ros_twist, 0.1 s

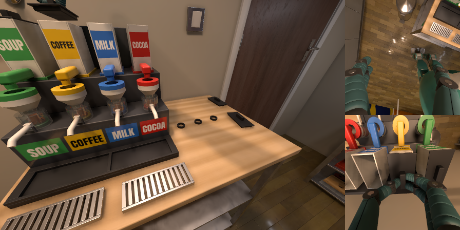R 640 -62 375, 16 -5 -99, 30 95 0, 6, tips 0 -11 145, 12 13 146, -12 12 147. L 265 339 361, 0 0 -100, 0 -100 0, 126, tips 0 75 145, 12 -74 147, -12 -74 147. Base. Head -38 31. Camera 179 -55 285, 67 -52 -52, -61 -79 0

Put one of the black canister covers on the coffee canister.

right_twist: {linear: {x: 0.026, y: 0.000, z: -0.012}, angular: {x: 0.36, y: -0.38, z: 0.09}}
right_gripper: {position: 0.000}
right_thumb: {thumb_x: 0.000, thumb_y: 0.000, thumb_z: 0.000}
right_index: {index_x: 0.000, index_y: 0.000, index_z: 0.000}
right_middle: {middle_x: 0.000, middle_y: 0.000, middle_z: 0.000}
left_twist: {linear: {x: 0.000, y: 0.000, z: 0.000}, angular: {x: 0.00, y: 0.00, z: 0.00}}
left_gripper: {position: 0.126}
left_thumb: {thumb_x: 0.000, thumb_y: 0.000, thumb_z: 0.000}
left_index: {index_x: 0.000, index_y: 0.000, index_z: 0.000}
left_middle: {middle_x: 0.000, middle_y: 0.000, middle_z: 0.000}
cmd_vel: {linear: {x: 0.000, y: 0.000}, angular: {z: 0.00}}
head: {pan: 0.00, tilt: 0.00}
